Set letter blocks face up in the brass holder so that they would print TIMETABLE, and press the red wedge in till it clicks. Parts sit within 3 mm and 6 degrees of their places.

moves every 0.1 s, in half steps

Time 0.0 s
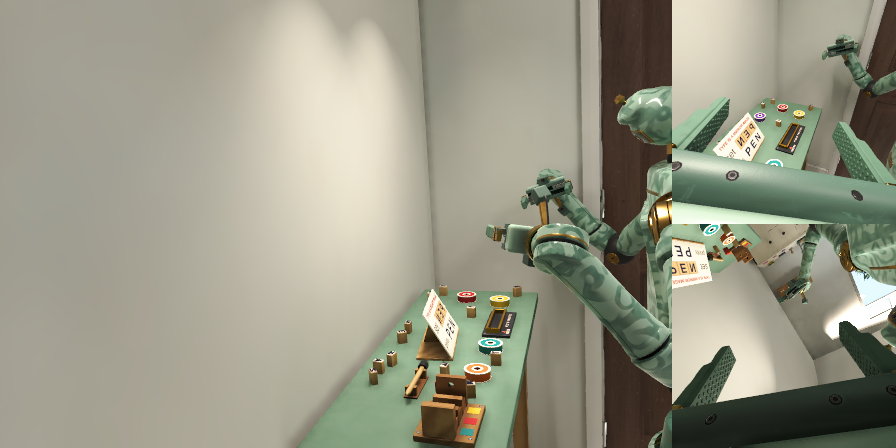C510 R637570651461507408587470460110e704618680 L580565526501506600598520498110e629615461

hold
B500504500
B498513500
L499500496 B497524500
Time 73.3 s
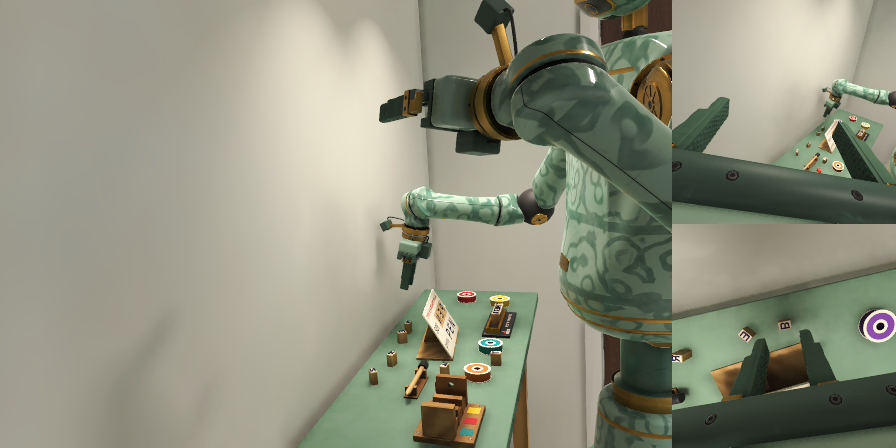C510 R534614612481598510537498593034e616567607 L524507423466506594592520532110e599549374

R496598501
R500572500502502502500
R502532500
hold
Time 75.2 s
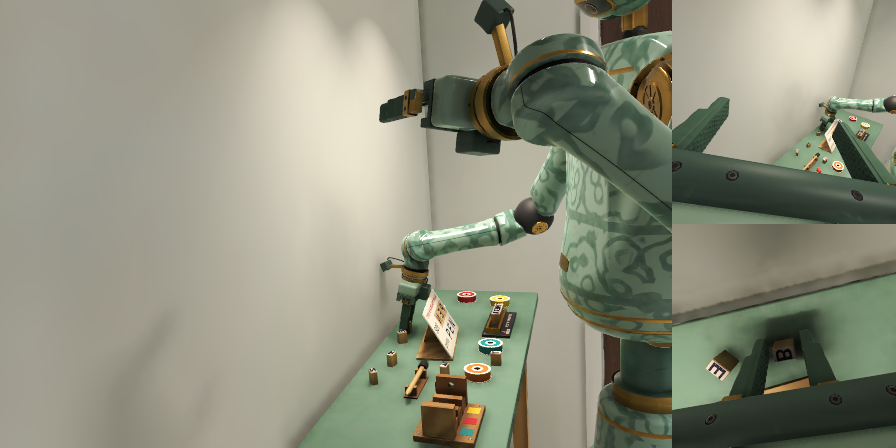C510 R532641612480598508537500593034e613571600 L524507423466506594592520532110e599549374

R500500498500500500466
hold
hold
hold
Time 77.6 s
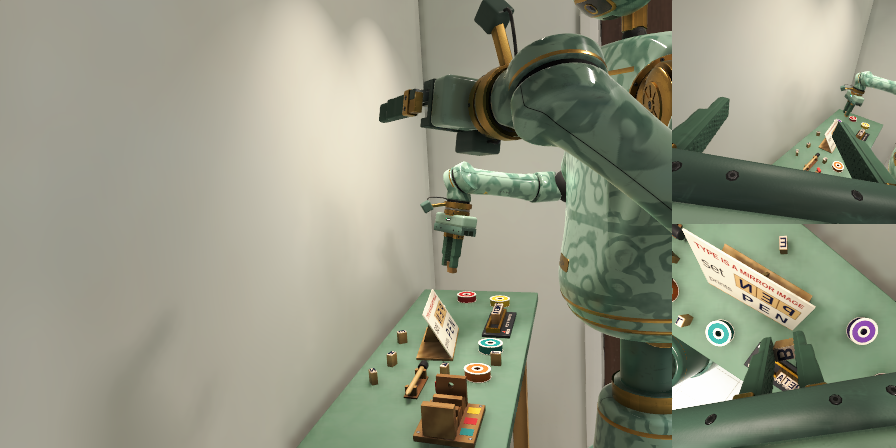C510 R563601605480597489452500588021e643557618 L524507423466506594592520532110e599549374

R546500492500462500500
R544500492500462498500e535492496
R545500490500464498500
R546500490500464500500
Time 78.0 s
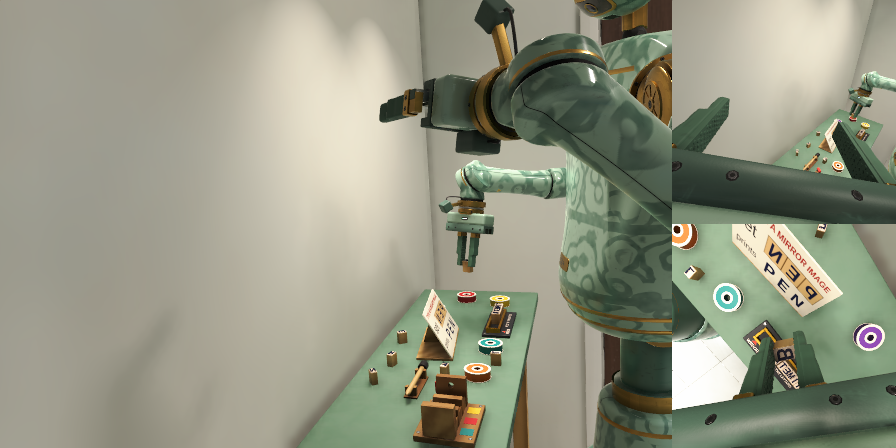C510 R571601604484597485431500573021e652555617 L524507423466506594592520532110e599549374

R546502492500464500500
R546506492500464498500
R546514492500464498500e531502483
R538546493500468500500e529526464
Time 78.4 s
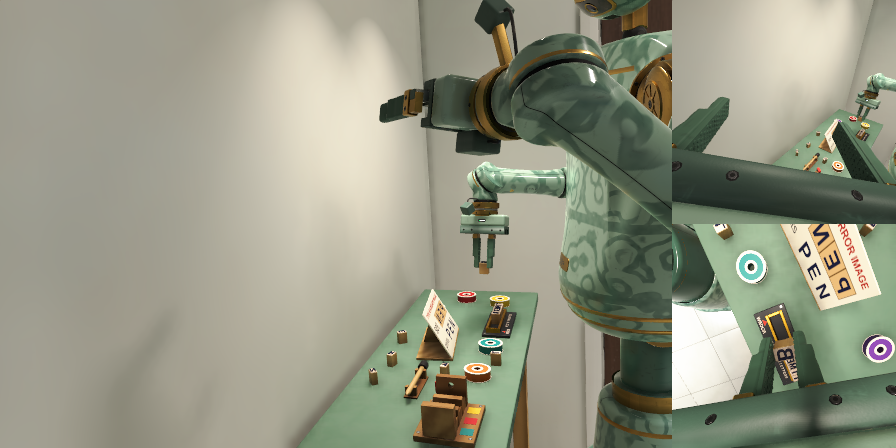C510 R583604602489597480412500548021e660553615 L524507423466506594592520532110e599549374

R531578495500476500500e521542451
R521596498500484500500e512548445
R510600500502490500500e502548443
R504588501e494540452
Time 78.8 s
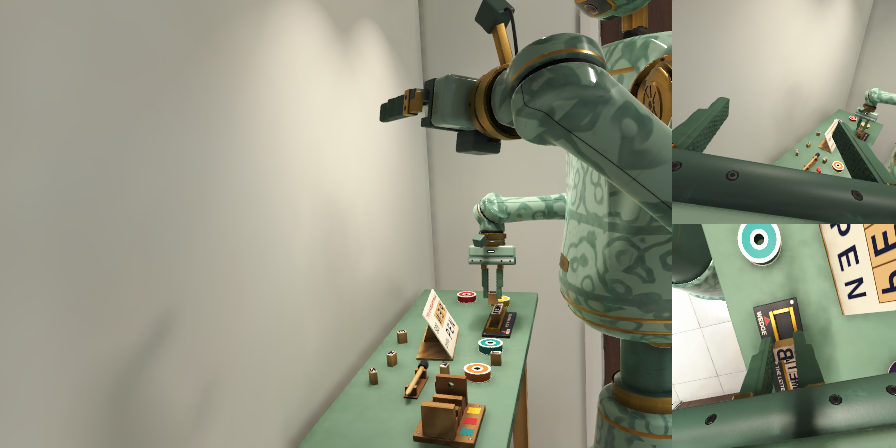C510 R587625601492597479407501537021e662564603 L524507423466506594592520532110e599549374

R502570500e492530464
R500538500e495516481
Re499506494
hold
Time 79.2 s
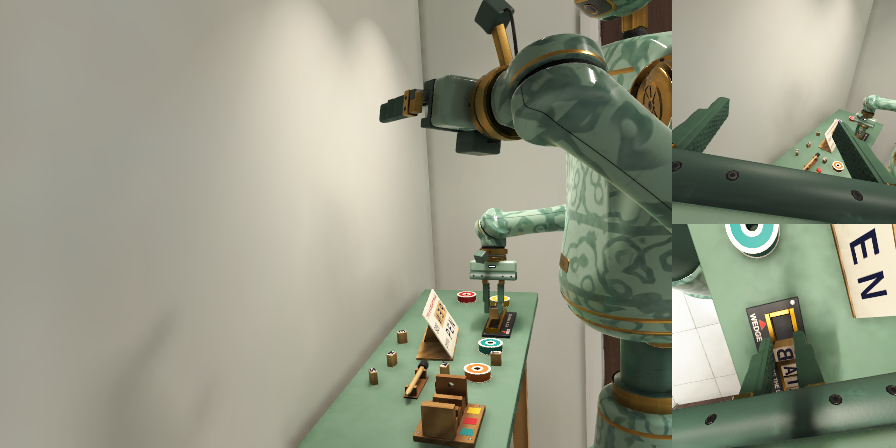C510 R587632601492598480407500538021e661568598 L524507423466506594592520532110e599549374

hold
hold
hold
R504508511
R509516518
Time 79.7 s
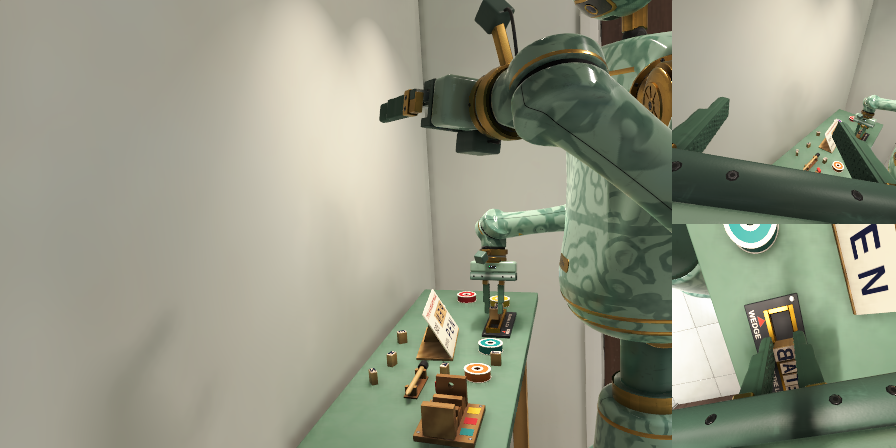C510 R587633602492598480407500538021e661568598 L524507423466506594592520532110e599549374

R506514513
R503510507
R500510502
R500512500
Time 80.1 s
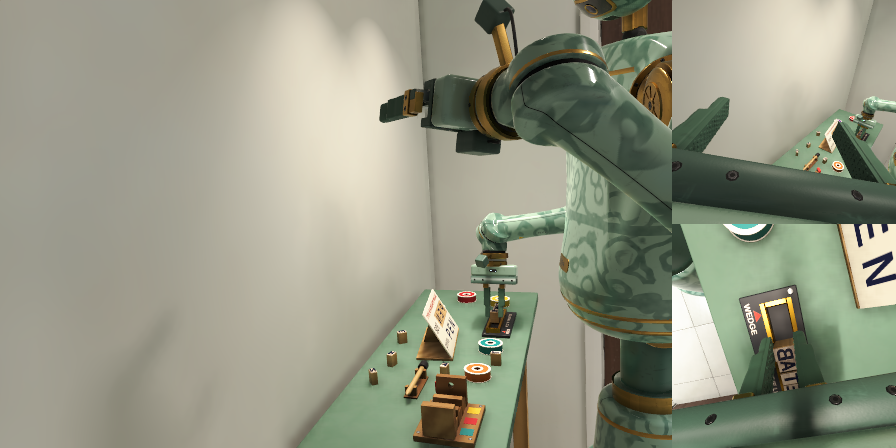C510 R588636604492598479407500537021e661568598 L524507423466506594592520532110e599549374

R501510504
R503510509
R503508507
R501508504
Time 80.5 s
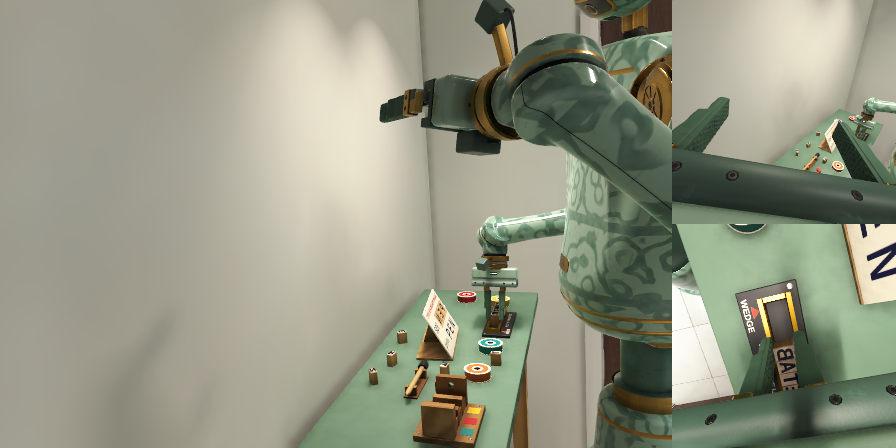C510 R589638605492597479407500538021e661568597 L524507423466506594592520532110e599549374

hold
hold
hold
R500502500500500500513
hold
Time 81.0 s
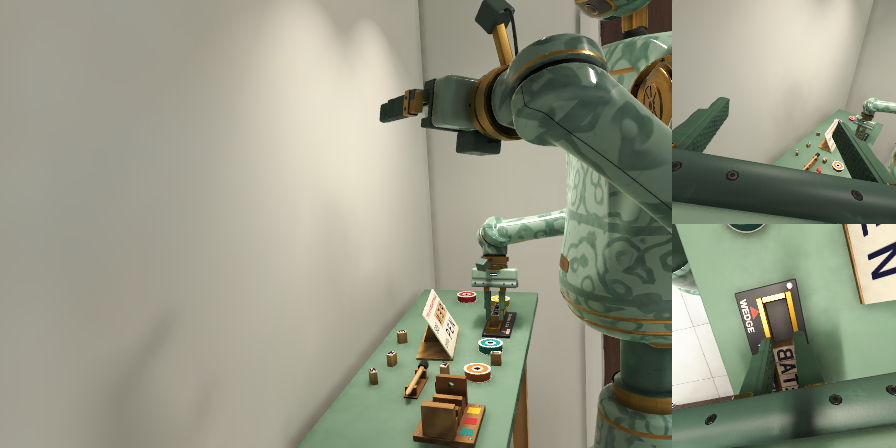C510 R589639605492597479407500538025e661569597 L524507423466506594592520532110e599549374

hold
hold
R500486500
R500462498e508488510
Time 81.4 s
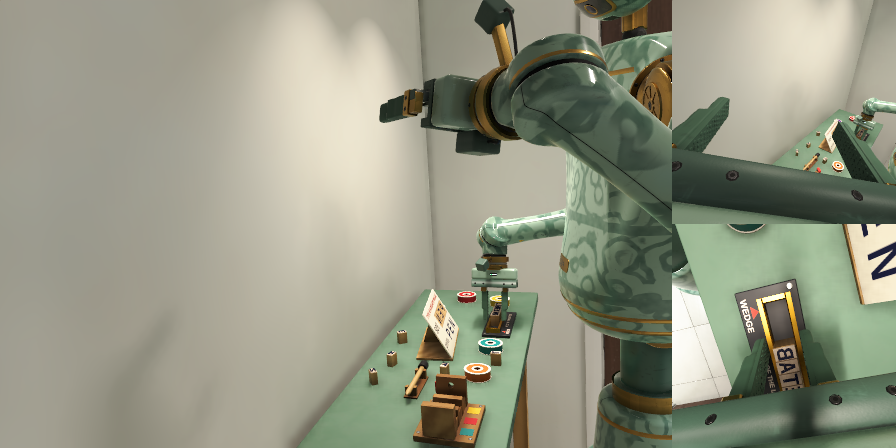C510 R589638605492597479407500538034e661568598 L524507423466506594592520532110e599549374

R494452477496498501500e511488508
R486458441489498504500e506496499
R481472413485498505500e500508488
R477486402482496507500e494518477
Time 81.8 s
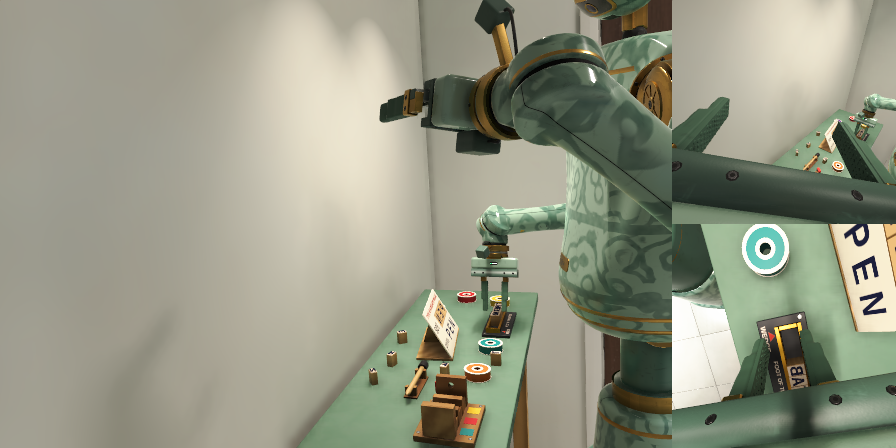C510 R586629593489596473407500537034e662568597 L524507423466506594592520532110e599549374

R475494400481496507500e491524470
R475496400481496507500e488526465
R475498398481496507500e487526461
R475500398481496507500e485526457
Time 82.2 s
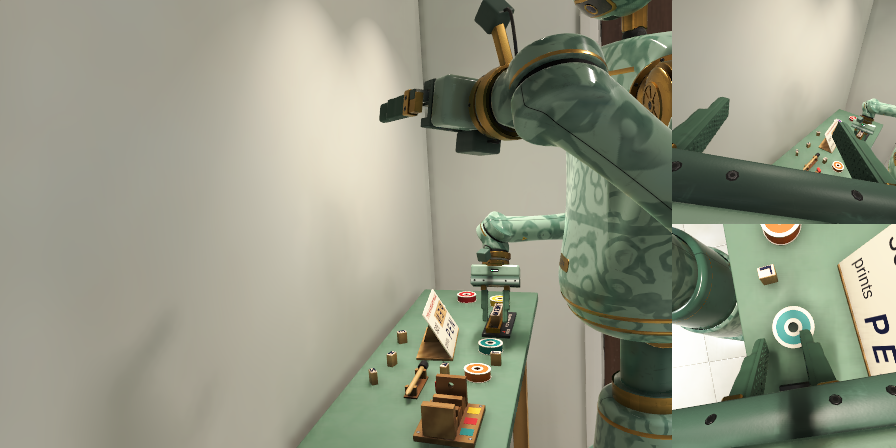C510 R581628574486591461406500534034e660573590 L524507423466506594592520532110e599549374

R479506413483496505500e485524457
R483516434487498504500
R491516460491500503500
R497508483
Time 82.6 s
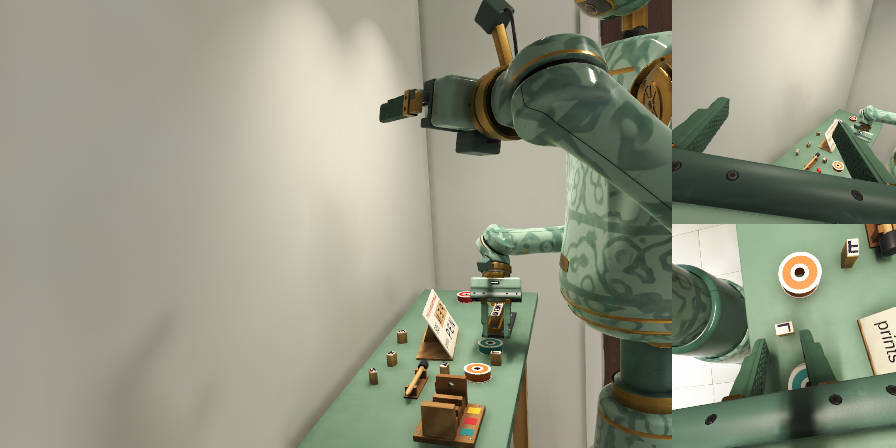C510 R576630556484585451405500532034e657577582 L524507423466506594592520532110e599549374

hold
hold
hold
R497514495
R494528489
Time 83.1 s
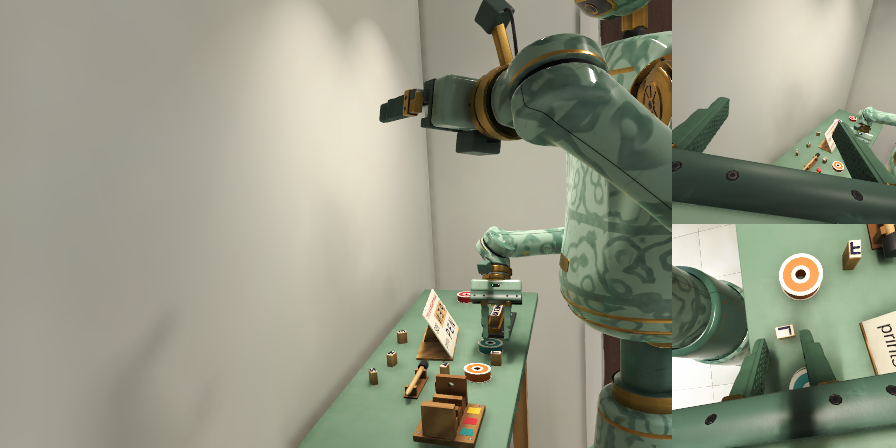C510 R576631555483585450405500532034e656578581 L524507423466506594592520532110e599549374

R494530489500502502500
R497528491
R499522496
R498514500
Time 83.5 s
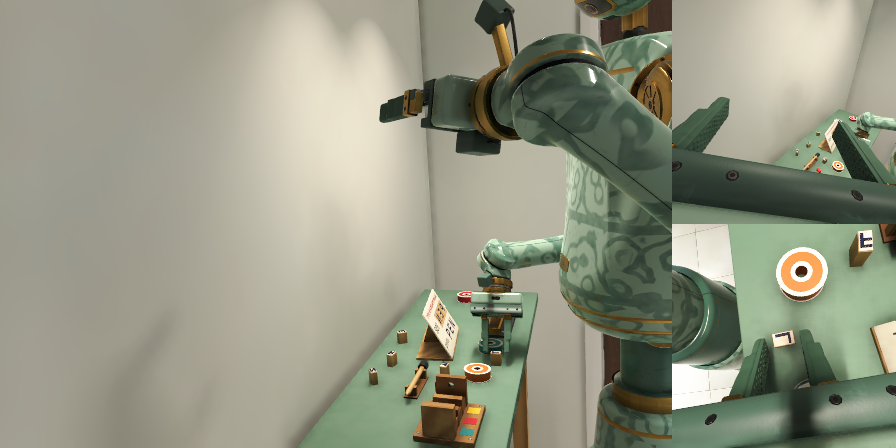C510 R575638552482585450406500533034e655579578 L524507423466506594592520532110e599549374

R500508500
hold
hold
R500500502500500500466
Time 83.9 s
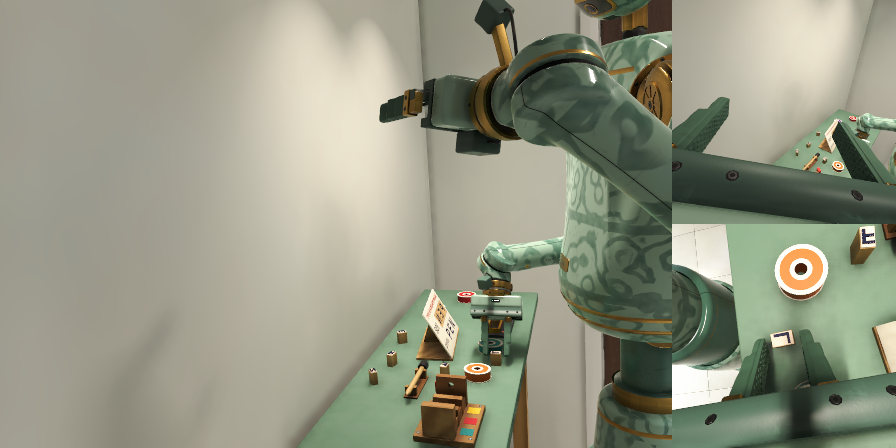C510 R575639552482585450406500533034e655579577 L524507423466506594592520532110e599549374

R500500502
hold
hold
hold
Re498490534
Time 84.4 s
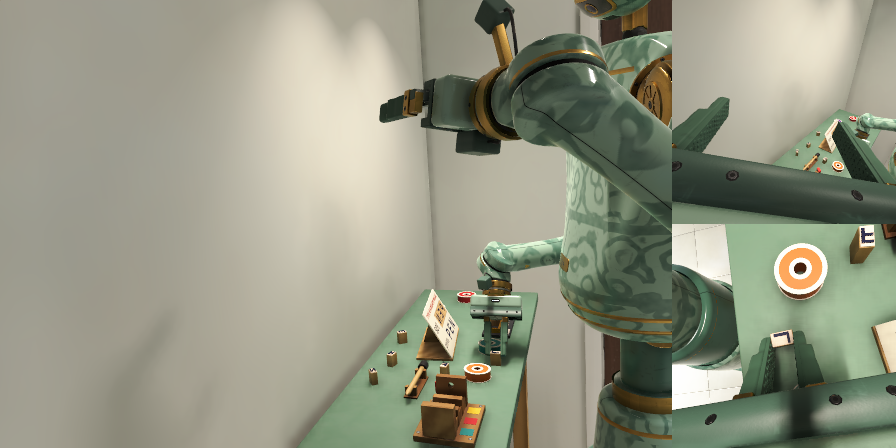C510 R575639553483585450406500533021e655579577 L524507423466506594592520532110e599549374

R500498500e493478576
R500498500e486468591
Re478464590
Re471462584
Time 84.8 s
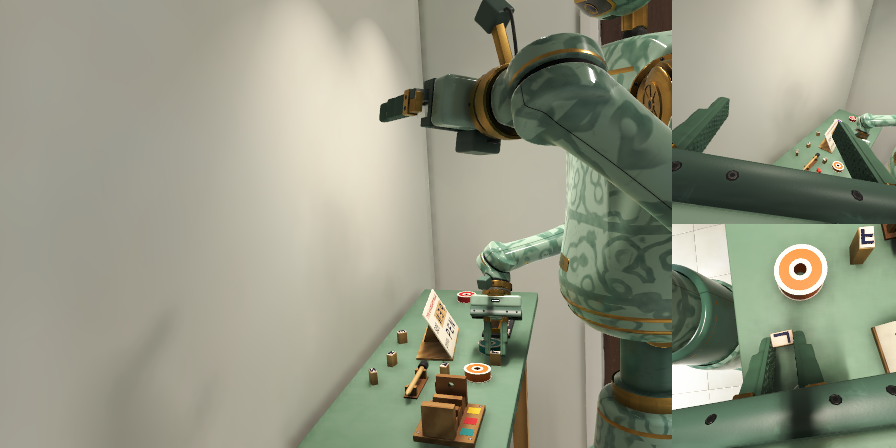C510 R575639553482585450406500533021e652573595 L524507424466506594592520532110e599549374

Re464460577
Re459460570
Re457460561
Re456462553
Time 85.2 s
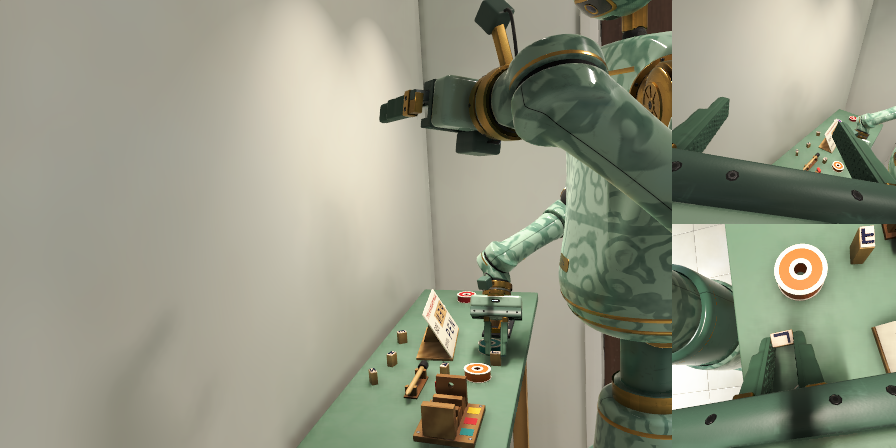C510 R575639552482585450406500533021e644565610 L524507423466506594592520532110e599549374

Re453462547
Re455464539
Re456466533
R502500502e454468528
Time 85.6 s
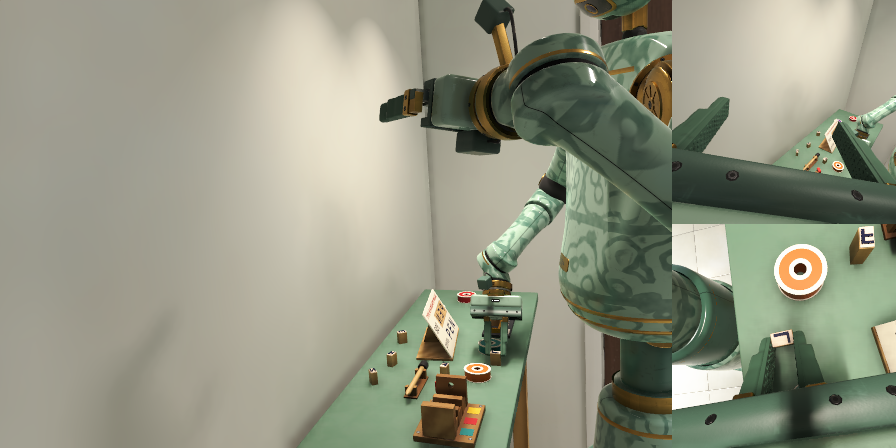C510 R575639552482585450405500533021e634557619 L524507423466506594592520532110e599549374

Re457470523
Re458472519
Re457474515
R500484500500502498500e471472515
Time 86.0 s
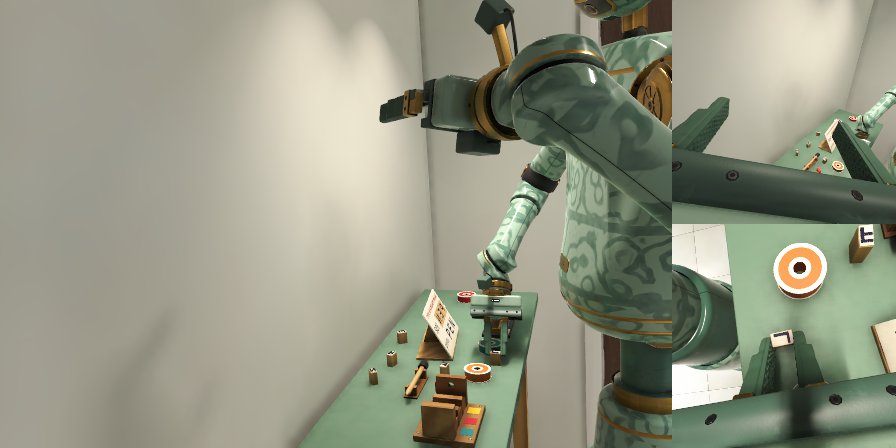C510 R575640553482585450405499533021e624550624 L524507423466506594592520532110e599549374

R500458500e491470517
R504440503500506500500
R503432507498518500500
R500444512498530500500
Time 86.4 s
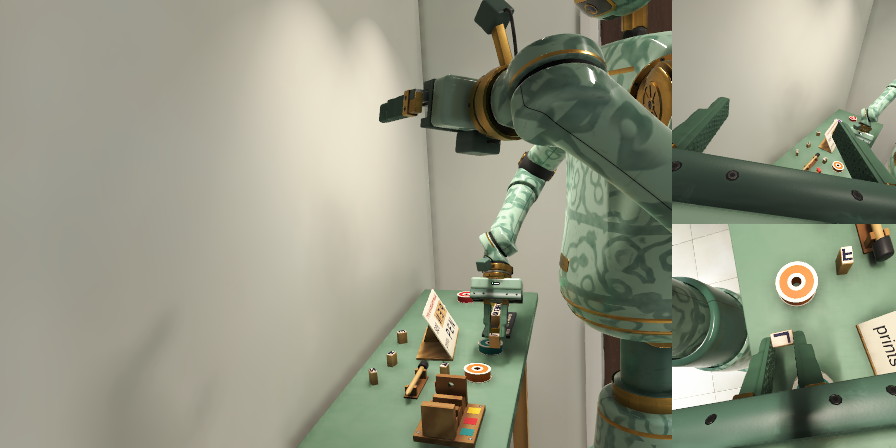C510 R575628554479585451408500540021e626543628 L524507423466506594592520532110e599549374

R499472516500534500500
R499492516500536500500
R499498518500538500500
R501500518500538500500
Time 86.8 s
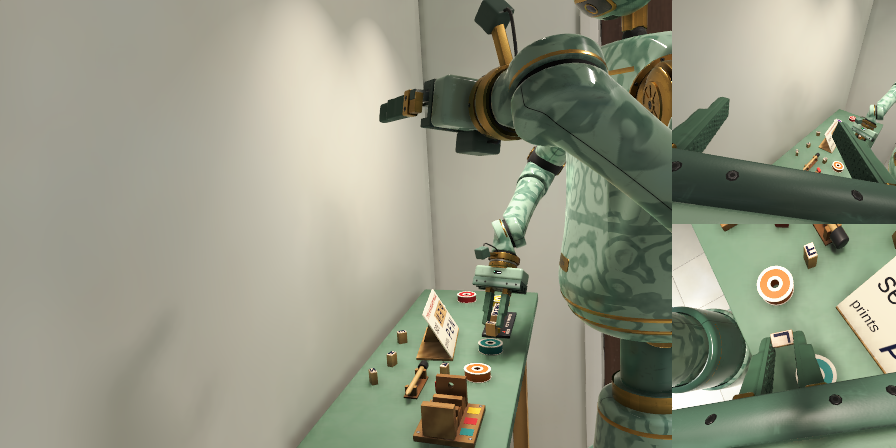C510 R574624557468585458420500560021e632541629 L524507423466506594592520532110e599549374

R501500518500536502500
R501500518500536502500
R500500520500538500500
R500500520500538500500
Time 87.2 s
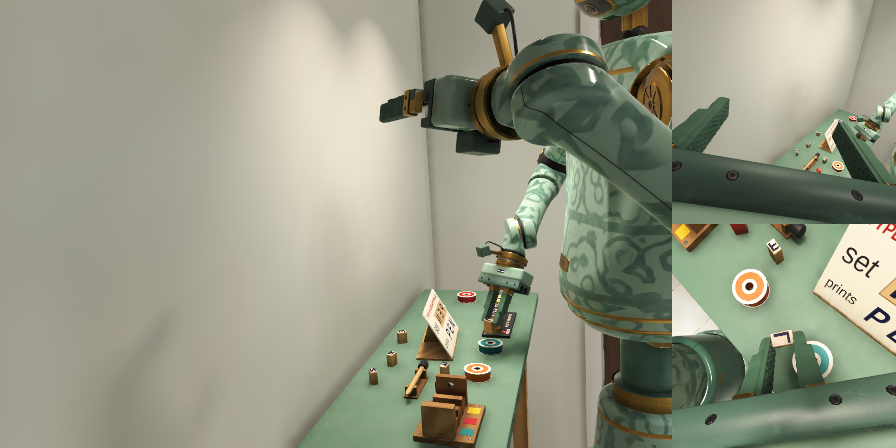C510 R575624561457585469441500581021e639542628 L524507423466506594592520532110e599549374

R501500518500536500500
R503500519500536500500
R502500521500538500500
R502500521500538500500
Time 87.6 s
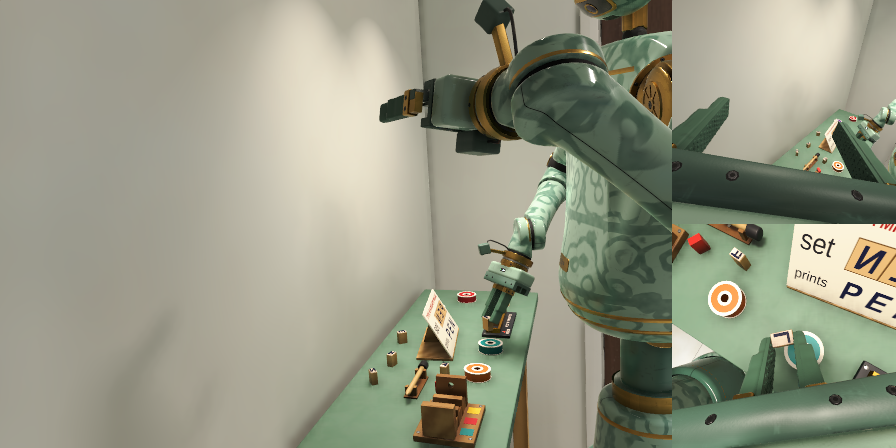C510 R575624566450585484470500595021e644545626 L524507423466506594592520532110e599549374

R502500521500538500500
R503500519500538500500
R502500521500536500500
R502500521500536500500
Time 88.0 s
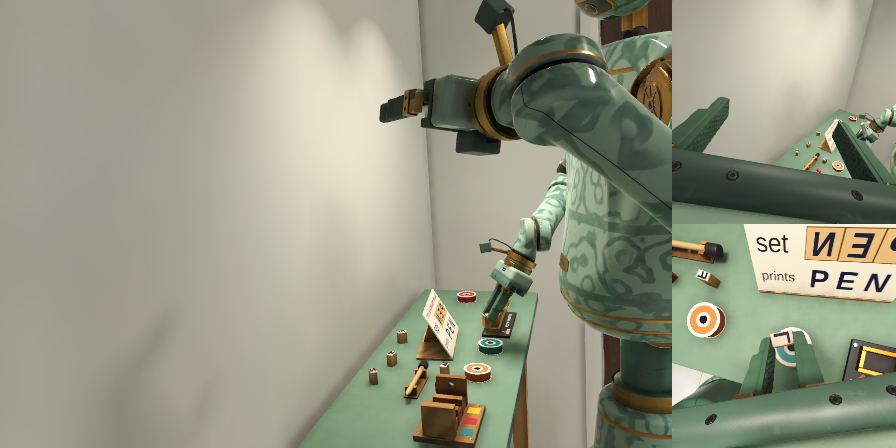C510 R576624571447585499498501600021e649549622 L524507423466506594592520532110e599549374

R504500521500536500500
R504500521502536500500
R505500519502538500500
R505500519500538500500
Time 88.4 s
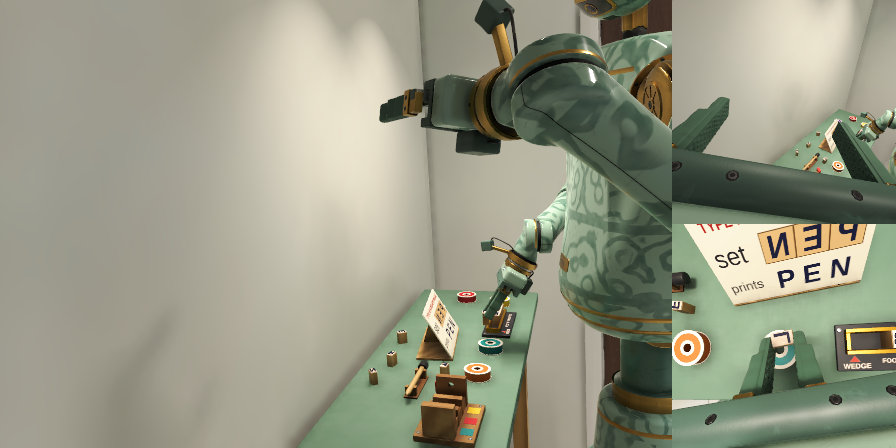C510 R576624576449585514527500596021e654555616 L524507423466506594592520532110e599549374

R505500519500536500500e515524472
R504500521500536500500
R506500521500538500500
R509500520500538500500
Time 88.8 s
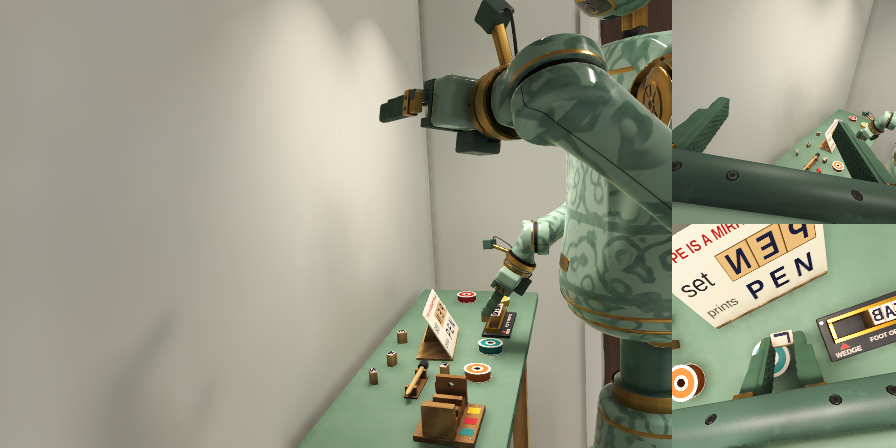C510 R578624580455585528553500585021e658561609 L524507423466506594592520532110e599549374

R507498519502536500500
R507498519502536500500
R507500519500536500500
R507500518500538500500e504530454
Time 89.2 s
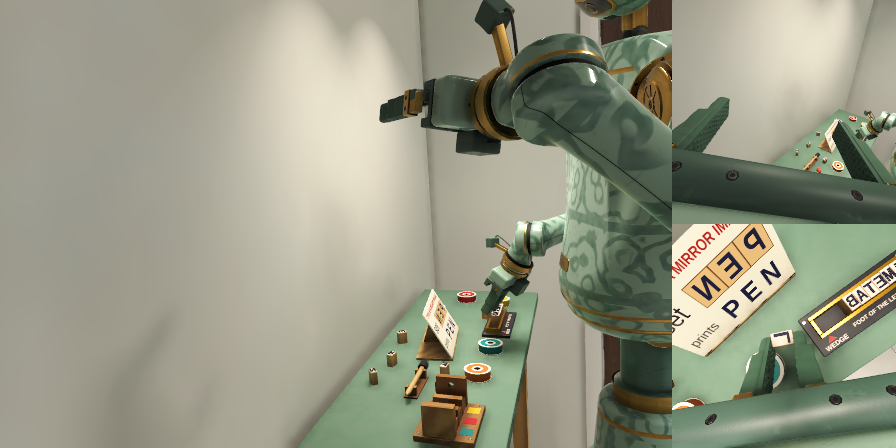C510 R579624585465585539575500567021e661567599 L524507423466506594592520532110e599549374

R507500518500538500500
R507500518500536500500
R509498520500536500500
R507498518500536500500
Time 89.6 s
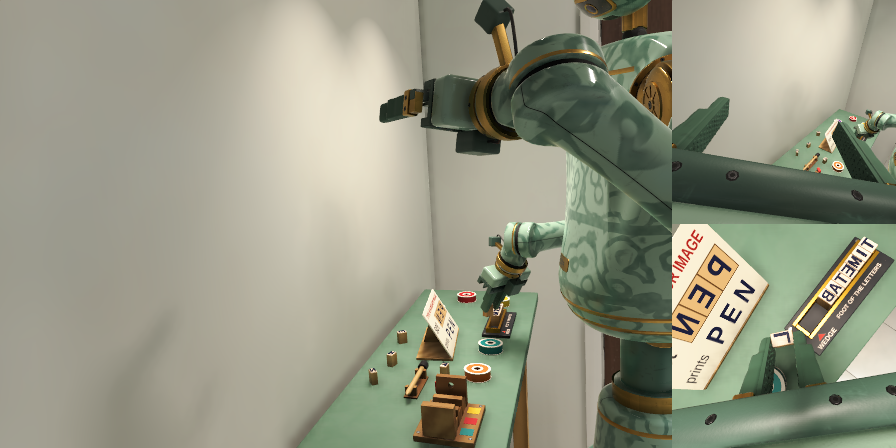C510 R581624589478585547591500542021e661573587 L524507423466506594592520532110e599549374

R507500518500538500500
R509500518502538500500e487522449
R509500516502536500500e482520452
R507500516500536500500e480520450
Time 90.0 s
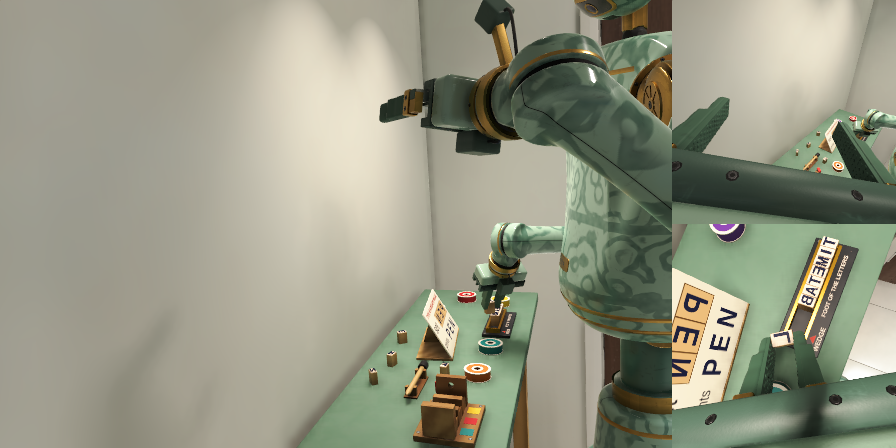C510 R583624593492585552599500515021e658579576 L524507423466506594592520532110e599549374

R507498516500536500500e477518449
R507498516500538500500e473516459
R509500516500538500500e471514458
R509502516500536500500e468514450
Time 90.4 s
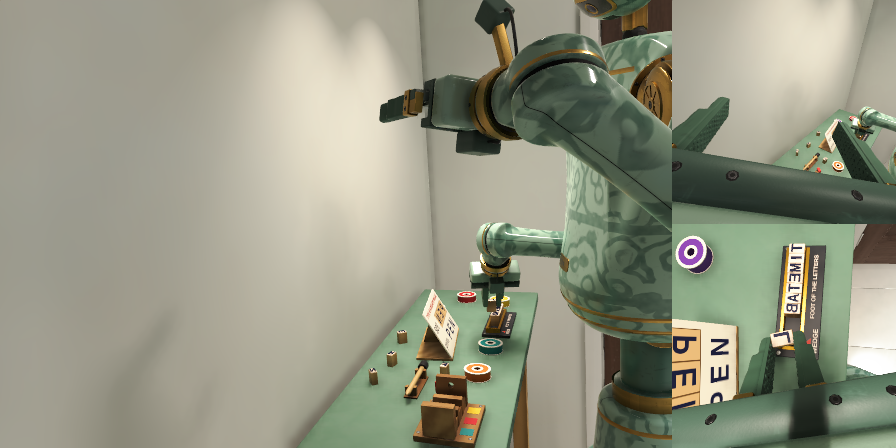C510 R585624596507585552599500486021e653582566 L524507423466506594592520532110e599549374

R509508516500536500500
R506520513502530500500
R503536509502520500500
R503536505500510500500
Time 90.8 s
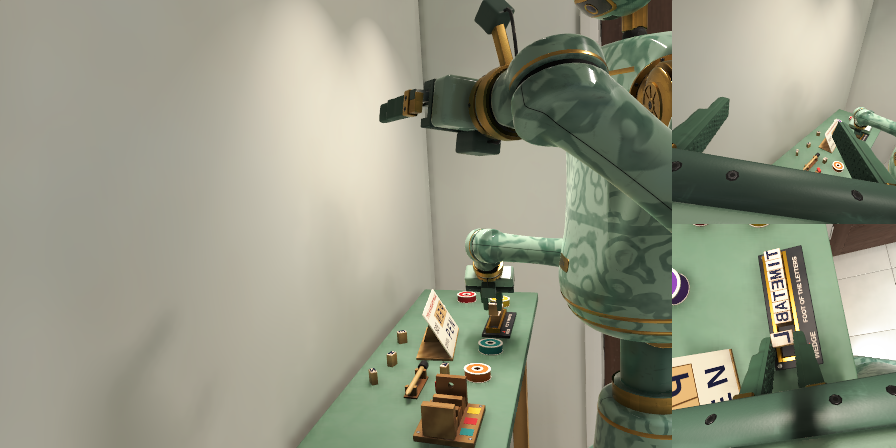C510 R586629599519585550593500464021e647584559 L524507423466506594592520532110e599549374

hold
R500502500
hold
hold
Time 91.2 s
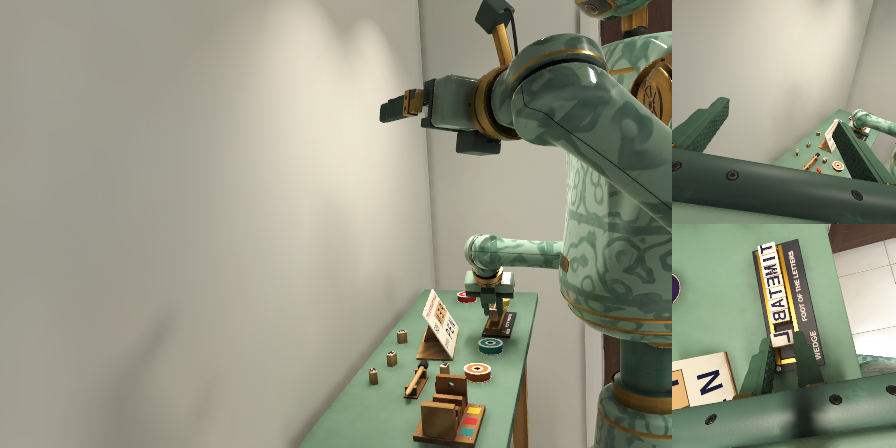C510 R586631599520585549593500463021e646584559 L524507423466506594592520532110e599549374

R503506507
R504514513498500498500
R503514509
R501510504
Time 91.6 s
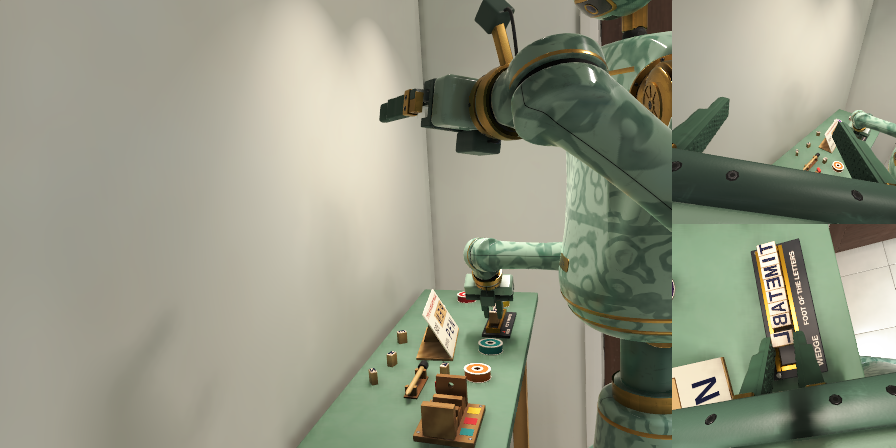C510 R587634601521585548593499463021e646584561 L524507423466506594592520532110e599549374

R502510502e502498513
R502512500e502498513
R503510505
R503508509
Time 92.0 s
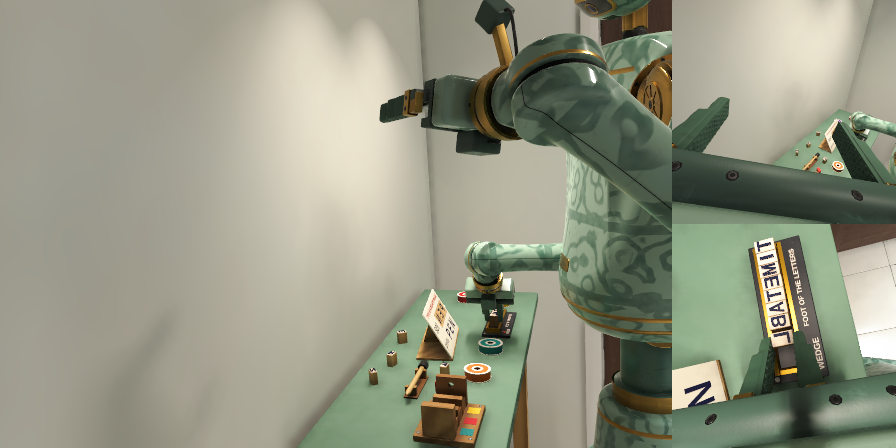C510 R587636602521585549593499463021e647584563 L524507423466506594592520532110e599549374

R503508507
R502508502
hold
R500502500
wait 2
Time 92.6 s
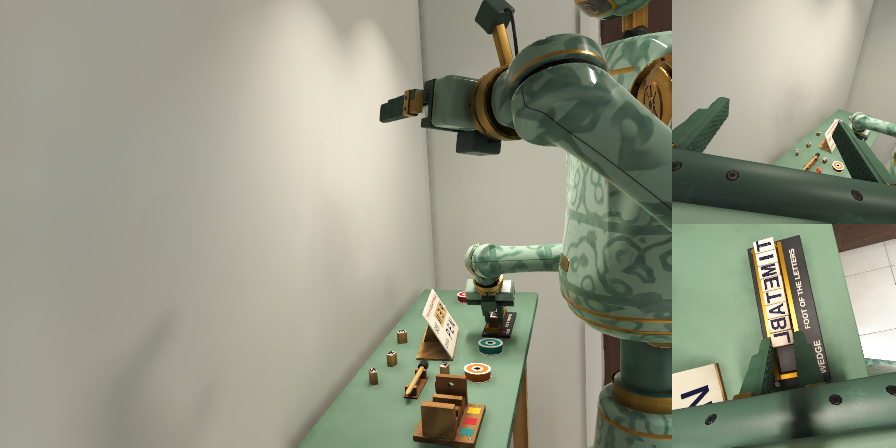C510 R588637602521585549593499463021e647584564 L524507423466506594592520532110e599549374

R500502500500500500513
hold
hold
hold
hold
